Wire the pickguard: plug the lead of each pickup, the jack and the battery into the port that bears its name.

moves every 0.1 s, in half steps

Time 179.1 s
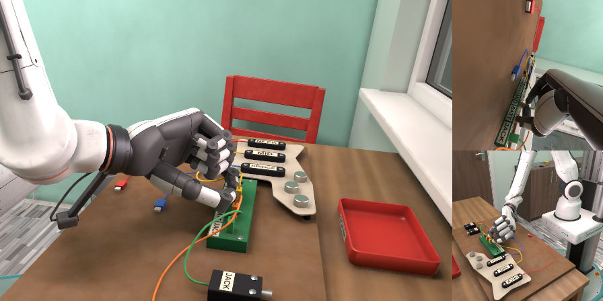C523 R510568375591540488516493598000t524550655i526579657m509564589r486561580l469560573e410447377

R499500499
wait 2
Rm500500501
hold
R499498499t500507497i501494497
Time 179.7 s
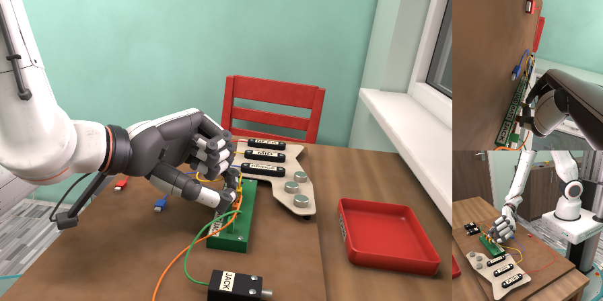C523 R509568375591540488516493598000t524550655i526579657m509563590r486561580l469560573e410447377

R500498500501500504500t501508496i502493496m500500499r500500499
R501498501504500518500t500506497i501495497
R501498501505500531500
R501496501504500535500
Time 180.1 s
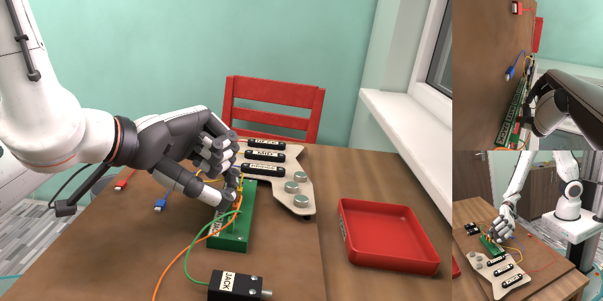C523 R510569375585551489517492598000t523550655i526579657m509563589r486561580l469560572e407445380

R501496501504500535500
R504496501505500537500i501494497m500500501
R503498500504500530500
R500498500
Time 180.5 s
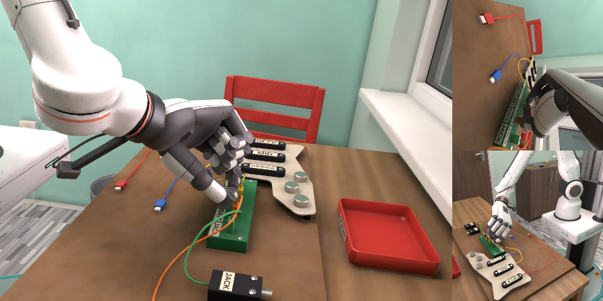C523 R510569376570571491519494598000t523550655i526579657m509563590r486561580l469560572e404444384

Rt502507497i501493496m500501499
Ri501494497
Rt502506498
R500498500501500507500m500500501
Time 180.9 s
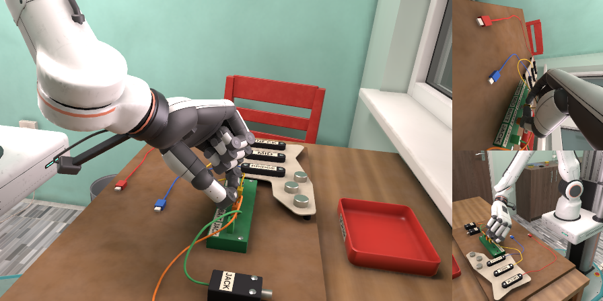C523 R509569376569572491519494598000t523550655i526579657m509564589r486561580l469560572e404444384

R500498500504500521500
R501498499504500530500
R500498497504500533500r499500500
R500498497505500534500
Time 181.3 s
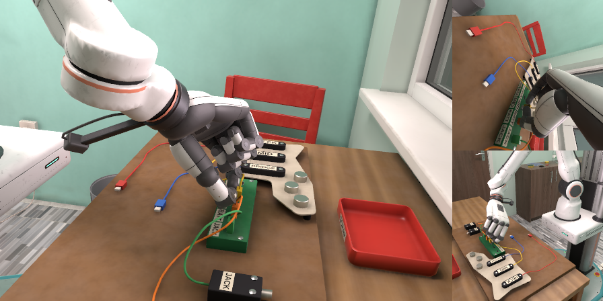C523 R509569376554584494520495598000t524550655i526579657m509564590r486561580l469560572e406444384

R501498499505500534500
R501498499504500527500
hold
Rt501507497
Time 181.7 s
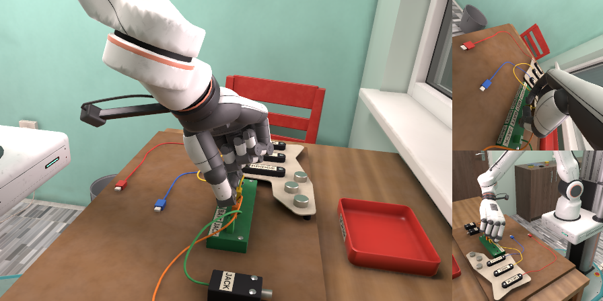C523 R509569376537593496521496598000t524550656i526579657m509564590r485561580l469560572e410446383

R497498500500500500500t501506497m500500499
hold
Rm500499500
hold
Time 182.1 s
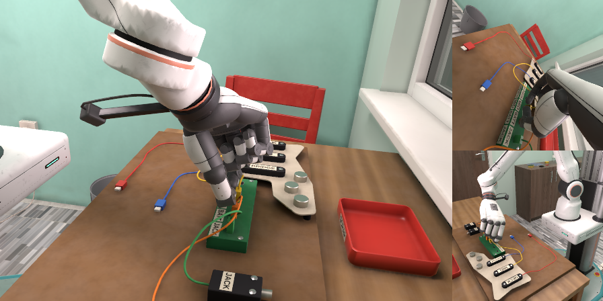C523 R509569376537593496521496598000t524550655i526579657m509564589r485561580l469560572e410446383

R500496500
R497492500
R490490501499500496500
R482490504499500493500
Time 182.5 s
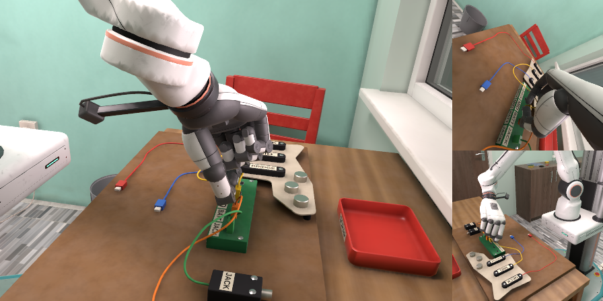C523 R508568376537593496521496598000t524550655i526579657m509563590r485561580l469560572e409445384

R472494508499500490500
R467498509500500489500
R466504508500500489500
R469510508499500490500
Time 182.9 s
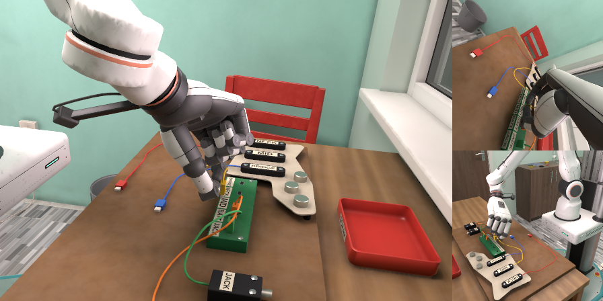C523 R502568377545589495520495598000t524550655i526579657m509563590r485561580l469560572e402443386

R477516505499500493500
R489520503t501507497
R496522501t501506497
R501518501
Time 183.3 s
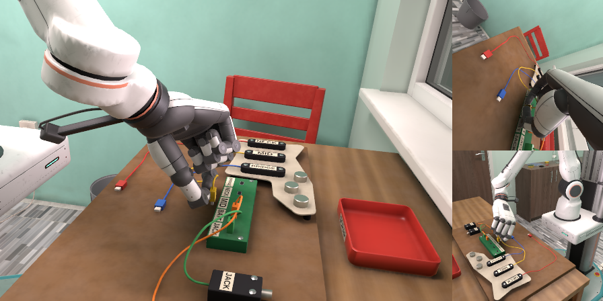C523 R499572378548587495520495598000t524550655i526579657m509563590r485561580l469560572e402443386

R504512499
R504506499l501499501
R504504499
R503502500
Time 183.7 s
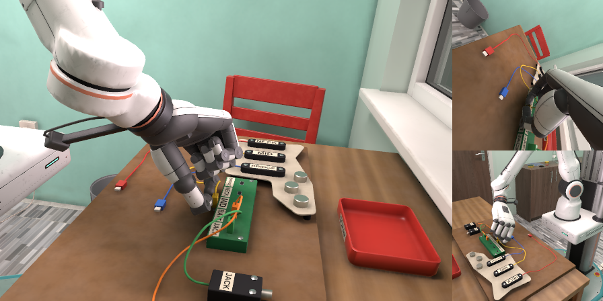C523 R500574378548588495520495598000t524550655i526579657m509563590r485561580l469559573e404443385

hold
hold
R499500499500500503500t501505498i501495498m500500502r500500501
R500498497500500506500t500503498i500499498m500498504r500498505l501500503
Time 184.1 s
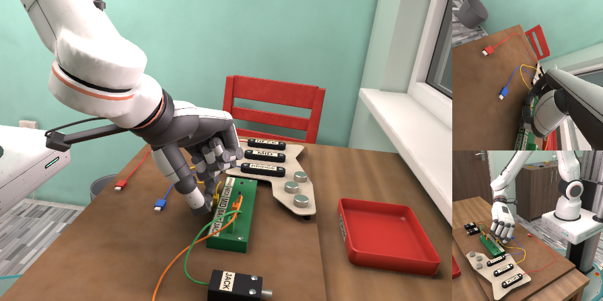C523 R500574378547588495520495598000t524550655i526579657m509563590r485561580l469559573e404444385

R501496496503500511500t500501499i500503499m500499510l501498504
R504494496504500518500t500500499i500504499m499499512r500497510l501497509
R510494496504500524500t500499500i499504500m499500510r500499506l500499504
R511494494503500525500m499500506r500501505l500500503
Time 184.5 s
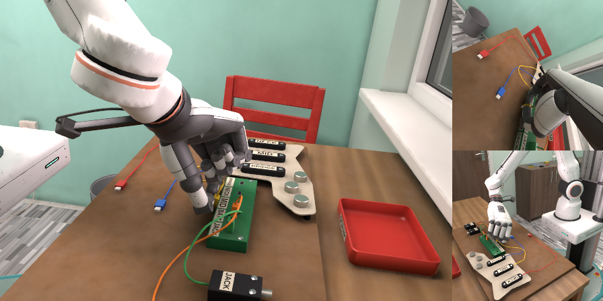C523 R501574377536593497521495598001t524550654i526583656m509561603r486557590l469556581e408445383

R510496496503500525500i499500500r500500503l501500502
R507496499503500523500i500499500l501500502
R504498499501500513500m500501501l501500502
Rr500499501l500500502
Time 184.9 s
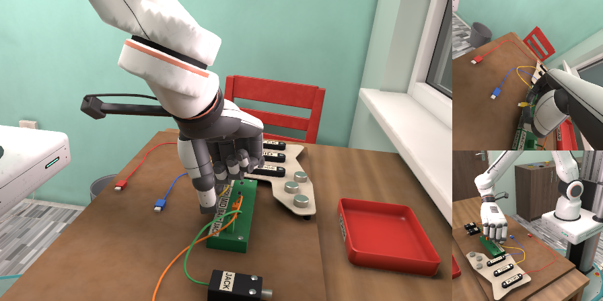C523 R502574377520598499521497598002t524550655i525585657m509561605r486557593l470556583e414447382

hold
Rr500500501
hold
Rt500504500i500495500
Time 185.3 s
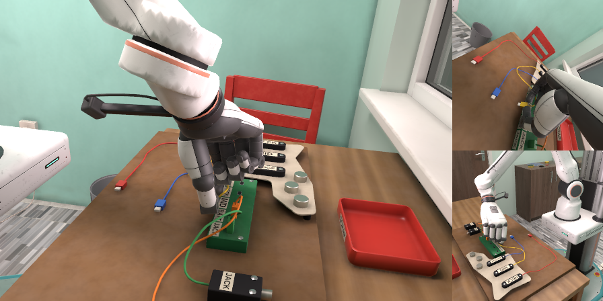C523 R502574377521598499521497598002t524550655i525584657m509562605r486557594l469556584e414447382

R499498501t500505500
R500498503i501495500
R499498504t500501499i500497498r500500499
Rt501503498i501495497m500500497r500500497l501500498
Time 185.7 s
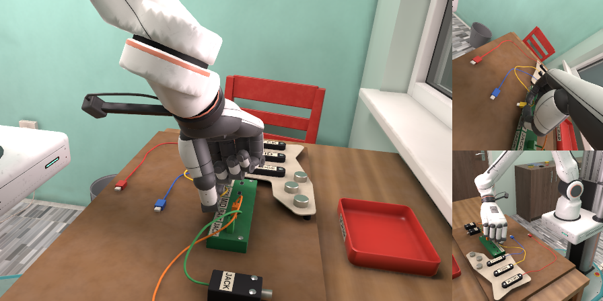C523 R502574377521598499521497598000t524553655i526582658m509562605r486557594l469556584e413447382

Rm500500495r500500496l501501496
Rt501504498r500500496
Ri501495498m500500495r500500496l500501496
Rt501505498m500500496r500500496l500501497
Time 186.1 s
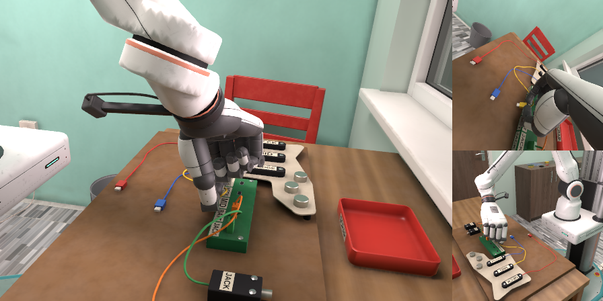C523 R502574377521598499521497598000t524552654i526581657m509562600r486557589l470557580e413447382

Rt501506498i501494498m500500496r500501496l500501497
Rt501506497i501494497m500500496r500501496l500501497
hold
R499498499t501503498i501497498m500500502r500499502l501499501
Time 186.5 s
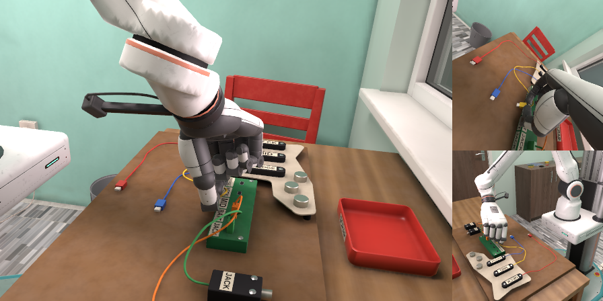C523 R502574377521598499522497598000t524553655i526581657m509562594r486558584l469558576e413447382

R500498497501500504500t500499499i500501499m500498506l500499502
R500498497504500518500t500497500i499503500m500500510r500500509l501497505
R500498497504500530500m500501508r500500507l501498505
R503498497504500535500r500501505l501499505
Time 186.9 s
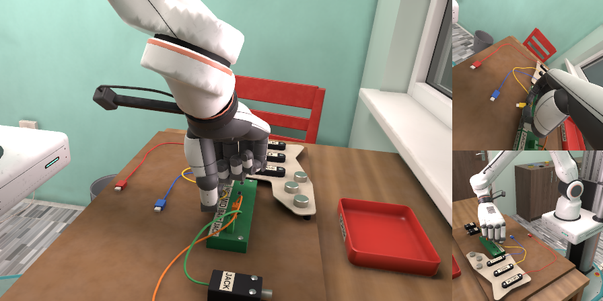C523 R502574377508600501522497598000t524550654i525583657m509561604r486557592l470555581e418450380

R503498497505500534500r500500502
R503500497504500533500l500500502
R501500499504500533500
R501502499505500534500
